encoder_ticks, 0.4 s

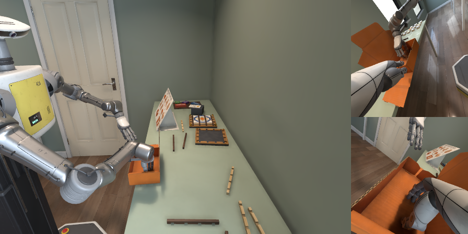R joints 45 17 -68 83 62 -50 -24, 547 98 798, 0 0 -100, 3 100 0, 49, tips 13 18 134, 25 83 135, 6 83 135, -11 84 131. L joints -17 67 -13 128 69 -47 -26, 382 381 877, 0 0 -100, -59 81 0, 39, tips 30 -104 102, 28 -153 108, 5 -165 110, -19 -157 105. Torso joints 836. Base. Camera 651 -824 1524, 7 92 -39, 100 -9 -2
2565,2244,1272,2997,2759,1482,1774,49,13,18,134,25,83,135,6,83,135,-11,84,131,1852,2805,1897,3500,2837,1513,1751,39,30,-104,102,28,-153,108,5,-165,110,-19,-157,105,836,0,0,2048

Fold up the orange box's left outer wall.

2562,2238,1268,2977,2765,1490,1760,47,14,23,134,26,89,135,6,84,137,-11,84,131,1727,2716,1903,3454,2699,1582,1780,38,30,-105,101,29,-155,105,5,-166,110,-19,-158,103,835,0,0,2048
